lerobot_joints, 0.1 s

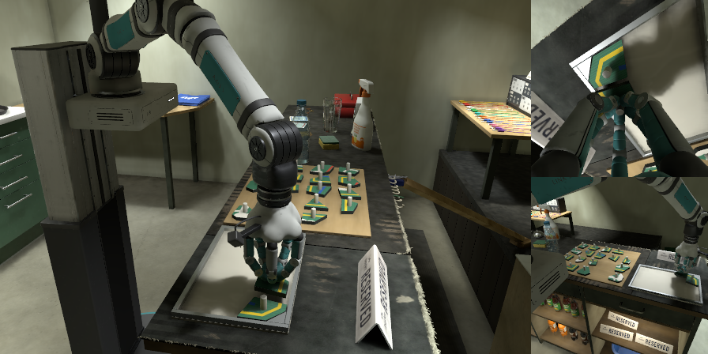R joints 44 64 62 0 54 -137, 555 -472 58, -1 1 -100, -5 100 1, 8, tips 0 -11 146, 11 -4 146, 8 10 146, -7 10 146, -11 -4 146. Torso joints 911. Base. Camera 614 -1094 505, -11 92 -38, 99 12 0
{"j1.pos": 43.6, "j2.pos": 64.0, "j3.pos": 62.0, "j4.pos": 0.0, "j5.pos": 54.4, "j6.pos": -136.7, "grip.pos": 5, "thumb_x.pos": 0.0, "thumb_y.pos": -10.6, "thumb_z.pos": 146.1, "index_x.pos": 11.1, "index_y.pos": -3.6, "index_z.pos": 146.2, "middle_x.pos": 7.6, "middle_y.pos": 10.2, "middle_z.pos": 145.9, "ring_x.pos": -7.2, "ring_y.pos": 10.0, "ring_z.pos": 146.3, "little_x.pos": -10.5, "little_y.pos": -3.5, "little_z.pos": 146.4, "t1.pos": 910.7, "forward.pos": 0.0, "left.pos": 0.0, "turn_left.pos": 0.0}

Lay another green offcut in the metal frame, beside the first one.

{"j1.pos": 43.6, "j2.pos": 64.2, "j3.pos": 62.5, "j4.pos": 0.0, "j5.pos": 53.3, "j6.pos": -136.6, "grip.pos": 0, "thumb_x.pos": 0.0, "thumb_y.pos": -2.4, "thumb_z.pos": 141.2, "index_x.pos": -0.8, "index_y.pos": 0.1, "index_z.pos": 138.9, "middle_x.pos": 0.9, "middle_y.pos": 1.1, "middle_z.pos": 139.5, "ring_x.pos": 0.2, "ring_y.pos": -0.1, "ring_z.pos": 139.2, "little_x.pos": 1.5, "little_y.pos": 1.5, "little_z.pos": 139.4, "t1.pos": 910.8, "forward.pos": 0.0, "left.pos": 0.0, "turn_left.pos": 0.0}
